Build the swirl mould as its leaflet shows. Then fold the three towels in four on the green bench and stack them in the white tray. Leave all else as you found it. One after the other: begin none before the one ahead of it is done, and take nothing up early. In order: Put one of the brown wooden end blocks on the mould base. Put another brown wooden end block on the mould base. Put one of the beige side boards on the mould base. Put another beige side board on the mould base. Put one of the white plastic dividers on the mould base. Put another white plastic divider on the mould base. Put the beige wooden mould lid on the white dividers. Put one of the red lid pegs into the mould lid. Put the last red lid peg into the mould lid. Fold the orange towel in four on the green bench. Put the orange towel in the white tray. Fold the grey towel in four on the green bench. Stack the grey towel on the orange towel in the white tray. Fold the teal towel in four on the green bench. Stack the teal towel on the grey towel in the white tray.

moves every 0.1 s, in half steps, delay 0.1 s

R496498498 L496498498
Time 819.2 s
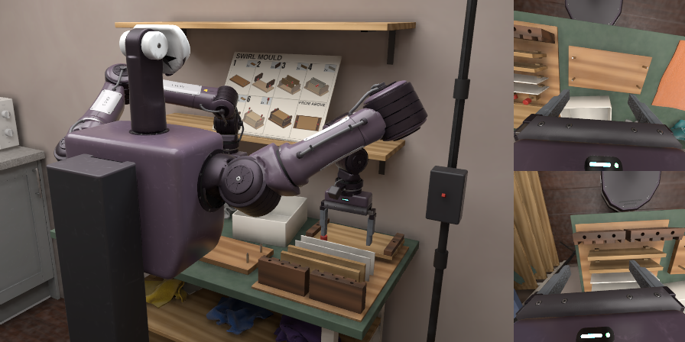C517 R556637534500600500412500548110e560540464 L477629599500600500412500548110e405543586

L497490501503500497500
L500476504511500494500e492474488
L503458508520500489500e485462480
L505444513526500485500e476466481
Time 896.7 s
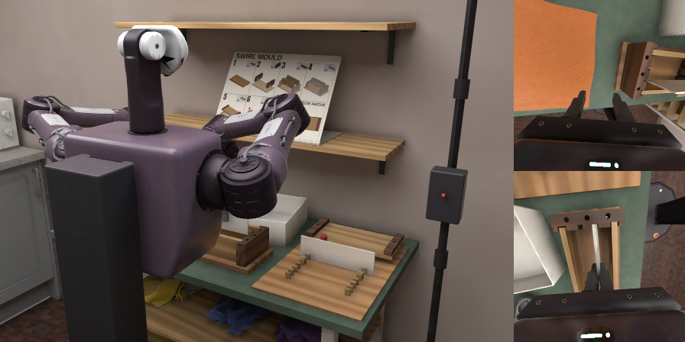C517 R475649593500600500449500414003e517556534 L411649625523596486583473451050e350564577

R502510496
R502508496
R502508496
R500510496
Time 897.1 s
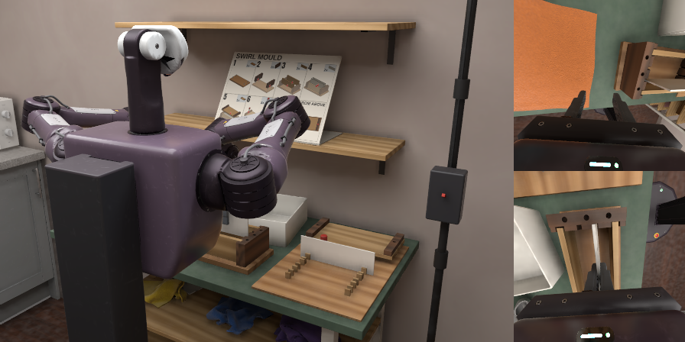C517 R475652593500600500449500414003e517558535 L411649625523596486583473451050e350564577

R499510497
R501510498
R502508496
R502508496
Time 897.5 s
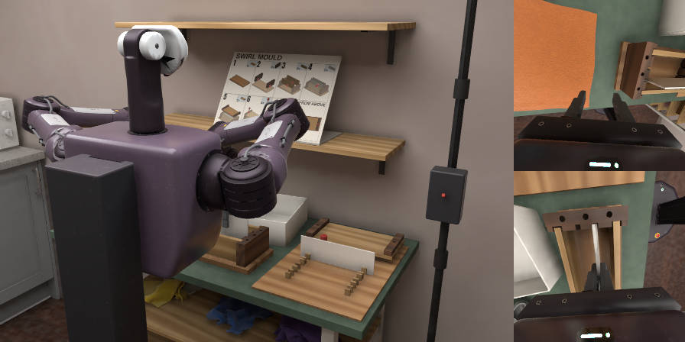C517 R475655593500600500449500414003e517559535 L411649625523596486583473451050e350564577

R502510496
R500510496
R500508496
R500508496
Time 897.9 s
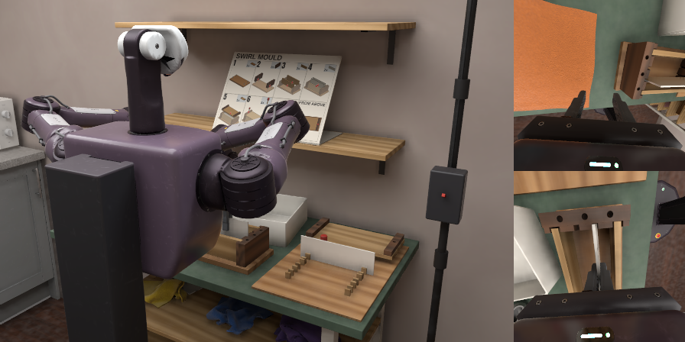C517 R475657593500600500449500414003e517561536 L411649625523596486583473451050e350564577

R502510496
R501510498
R501508498
R502508496
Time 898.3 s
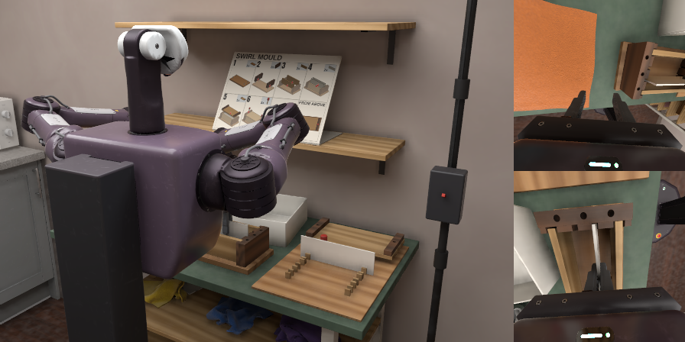C517 R475659593500600500449500414003e516562536 L411649625523596486583473451050e350564577

R502510496
R502510496
R502508496
R502508496e492502503
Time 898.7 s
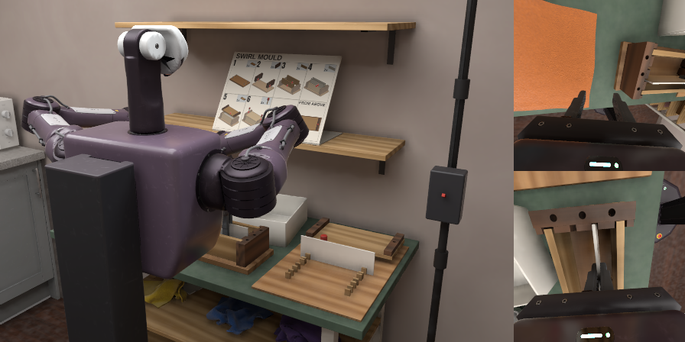C517 R475662593500600500449500414003e516564536 L411649625523596486583473451050e350564577

R502510496
R499508497
R500508496
R502508496
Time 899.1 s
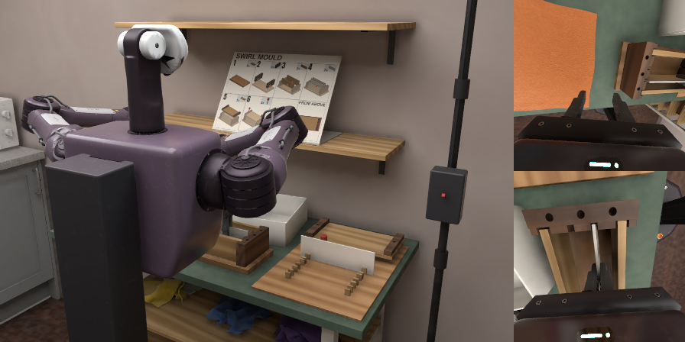C517 R475664593500600500449500414003e516565537 L411649625523596486583473451050e350563577

R502510496
R501510498
R501510498
R500508496
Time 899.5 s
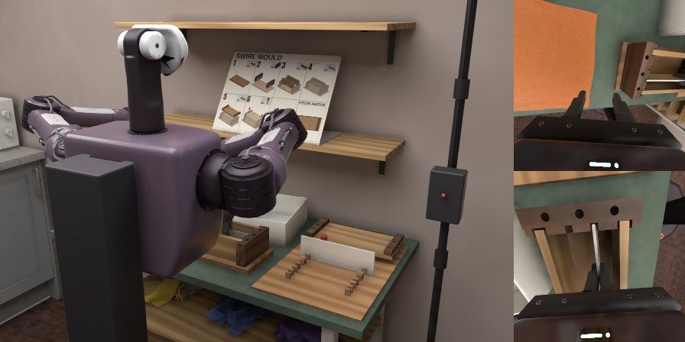C517 R475667593500600500449500414003e515566537 L411649625523596486583473451050e350563577

R500508496
R502508496
R502504496
R502504496
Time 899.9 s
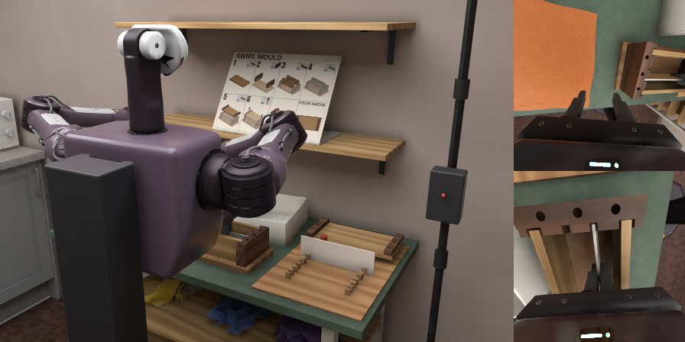C517 R475669593500600500449500414003e515567537 L411649625523596486583473451050e350563577

hold
R501498498
R502498496
hold
hold
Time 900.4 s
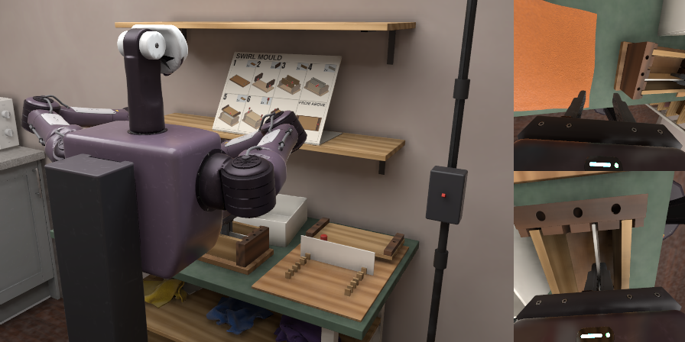C517 R475669593500600500449500414003e515567537 L411649625523596486583473451050e350563577

hold
hold
R500500496500500500512
hold
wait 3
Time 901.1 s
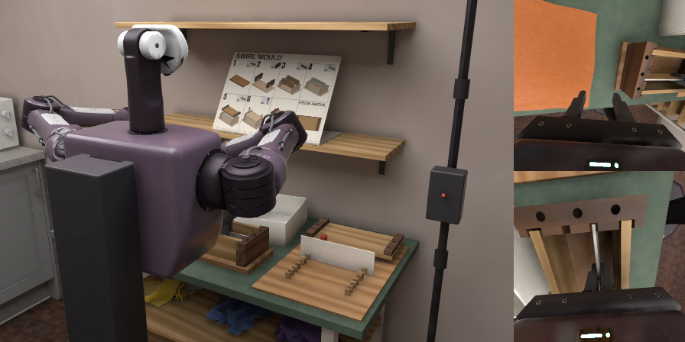C517 R475669593500600500449500414003e515567537 L411649625523596486583473451050e350563577

hold
hold
hold
R502476496
R502454496
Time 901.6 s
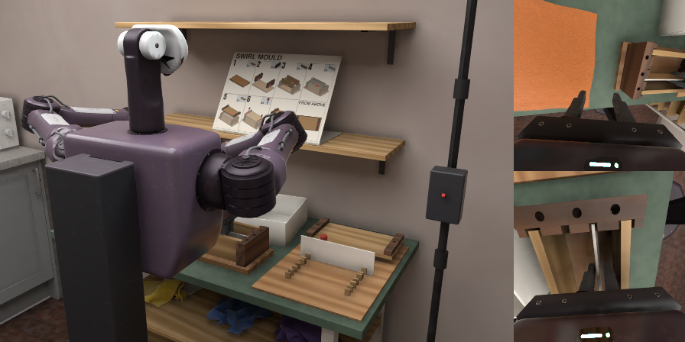C517 R475669593500600500449500414015e515568537 L411649625523596486583473451050e350563577

R509434495
R519426491
R544442484
R568466480
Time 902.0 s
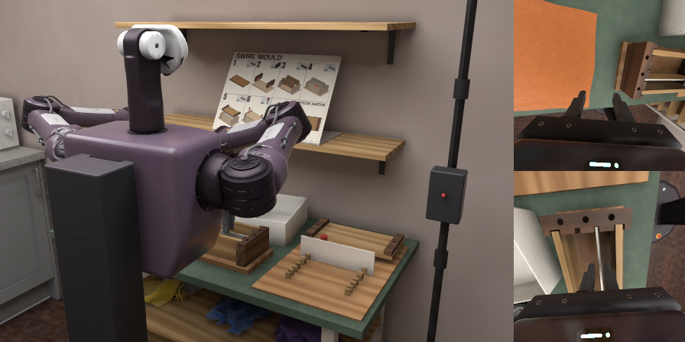C517 R477656592500600500449500414015e519560535 L411649625523596486583473451050e350563577

R582484477e550482472
R585494476e548486471
R584498478e549492469
R584500478
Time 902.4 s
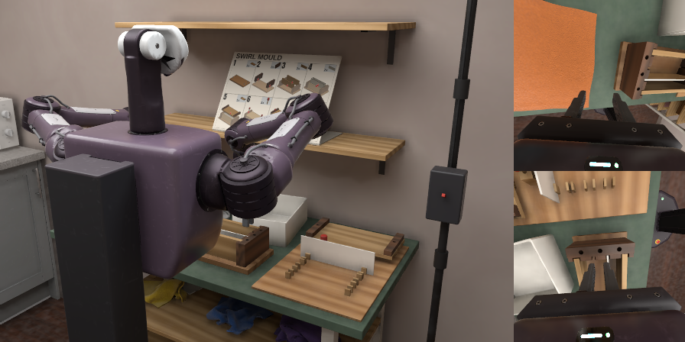C517 R494651588500600500449500414015e531555528 L411649625523596486583473451050e350564577

R586498479
R588498479501502498503
R585500480
R583500480500500500500
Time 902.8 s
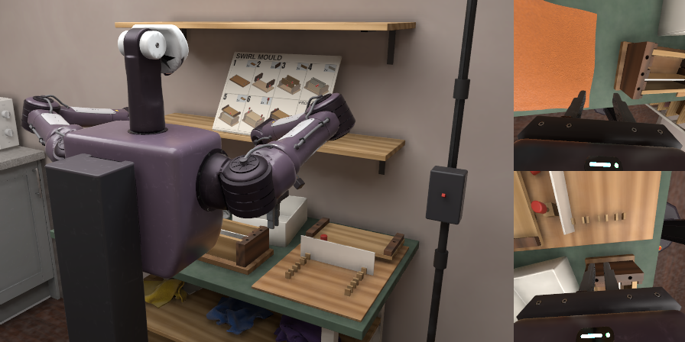C517 R510651585500600500449500414015e542554520 L411649625523596486583473451050e350563577

R586498479e525494472
R586498479
R586498479
R584500478
